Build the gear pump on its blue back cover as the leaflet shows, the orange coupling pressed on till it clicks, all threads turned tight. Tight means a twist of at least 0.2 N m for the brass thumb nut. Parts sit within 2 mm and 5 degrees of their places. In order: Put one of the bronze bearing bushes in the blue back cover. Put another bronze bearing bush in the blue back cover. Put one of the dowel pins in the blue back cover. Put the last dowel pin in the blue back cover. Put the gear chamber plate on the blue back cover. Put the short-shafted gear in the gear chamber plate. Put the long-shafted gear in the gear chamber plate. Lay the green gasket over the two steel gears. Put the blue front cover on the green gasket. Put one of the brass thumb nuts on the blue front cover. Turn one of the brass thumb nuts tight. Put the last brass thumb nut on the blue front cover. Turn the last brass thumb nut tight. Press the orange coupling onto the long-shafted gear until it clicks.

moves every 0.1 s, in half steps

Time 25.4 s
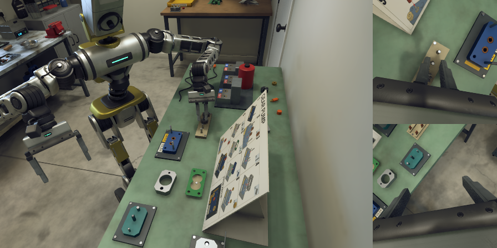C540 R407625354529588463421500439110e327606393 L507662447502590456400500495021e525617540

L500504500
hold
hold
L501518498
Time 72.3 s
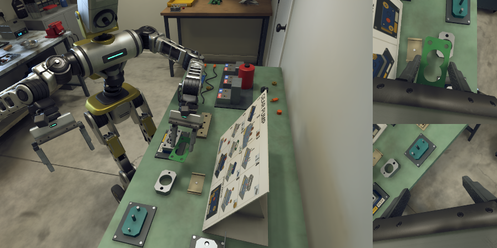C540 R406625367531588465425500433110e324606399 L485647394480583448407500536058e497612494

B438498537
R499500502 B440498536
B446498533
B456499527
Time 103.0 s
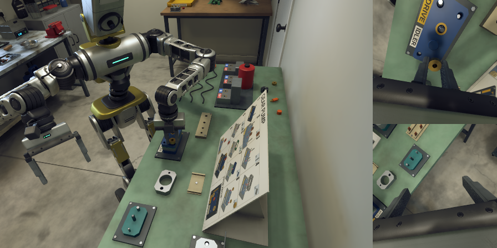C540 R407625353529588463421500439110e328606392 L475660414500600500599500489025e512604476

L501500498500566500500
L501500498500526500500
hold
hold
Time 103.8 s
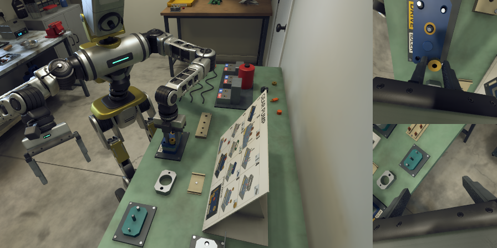C540 R407626353529588463421500439110e328606392 L475660414500600500595500470032e512604476

L500500500500492500500
L500500500500456500500
L500500500500414500500
L500500500500392500500
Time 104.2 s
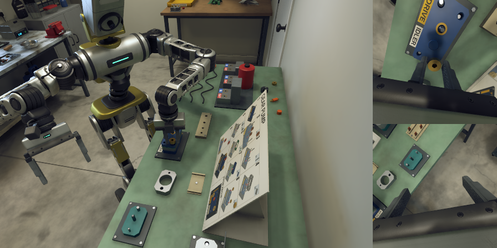C540 R407626353529588463421500439110e328606392 L475660414500600500600500501032e512604476

L500500500500388500500
L500500500500388500500
L500500500500388500500
L500500500500388500500
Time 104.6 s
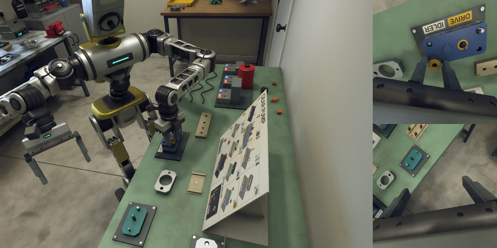C540 R407626353529588463421500439110e328606392 L475660414500600500560500580032e512605476

L500500500500388500500
L500500500500388500500
L500500500500388500500e499514502
L500500500500388500500
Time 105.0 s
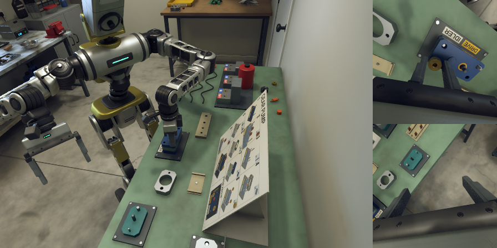C540 R407625353529588463421500439110e328606392 L475660414500600500483500599032e512607476

L500502500500388500500
L498500499500388500500
L500500500500388500500
L500500500501388498500
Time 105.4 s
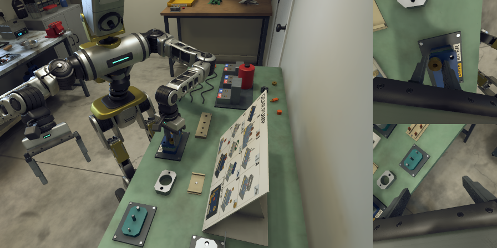C540 R407626353529588463421500439110e328606392 L475660414500600500423500563032e511609476

L500500500501388498500
L500500500500388500500
L500500500500388500500
L500500500500388500500
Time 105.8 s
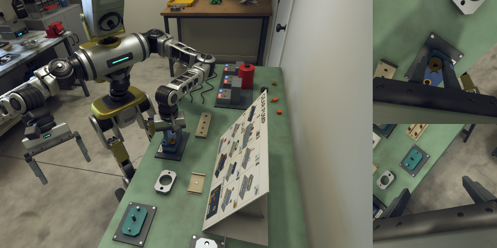C540 R407625353529588463421500439110e328606392 L475660414500600500403500477032e511610476

L500500500500388500500
L500500500500388500500
L500500500500388500500
L500500500500388500500
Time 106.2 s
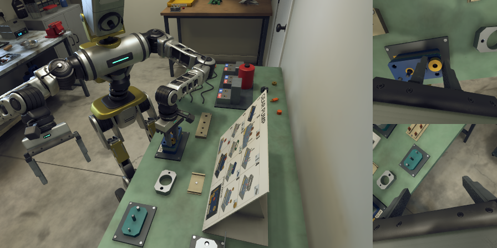C540 R407626353529588463421500439110e328606392 L475660414500600500450500413032e511612476

L500500500500388500500
L500500500500386500500
L500500500500388500500
L500500500500388500500
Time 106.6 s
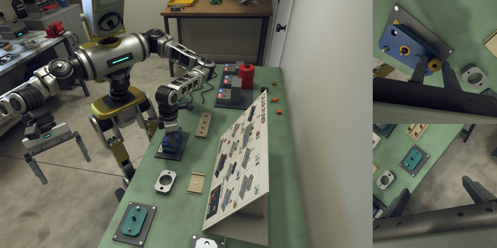C540 R407626353529588463421500439110e328606392 L475660414500600500530500404032e510615477

L500500500500396500500
L500500500502432501500
L500500500
L500500500500496500500
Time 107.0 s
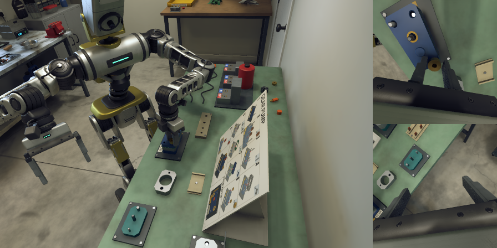C540 R407626353529588463421500439110e328606392 L475660414500600500565500424032e510616476

L500500500500500500487
hold
hold
hold
L500500500500508500492
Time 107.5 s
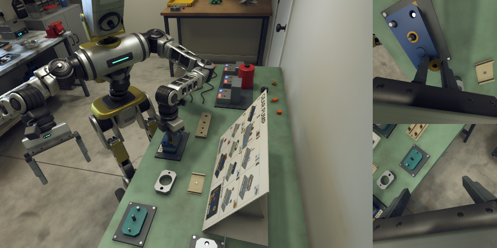C540 R407625353529588463421500439110e328606392 L475660414500600500565500424025e510616476

L500500500500546500500
L500500500500588500500
L500500500500608500500
L500500500500612500500
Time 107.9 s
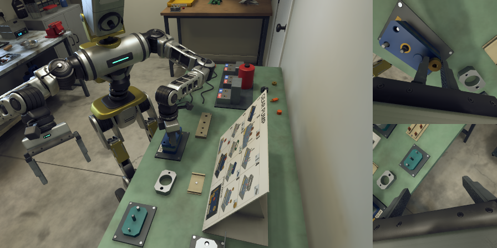C540 R407626353529588463421500439110e328606392 L475660414500600500528500404025e510614476

L500500500500612500500
L500500500500612500500
L500500500500612500500
L500500500500614500500
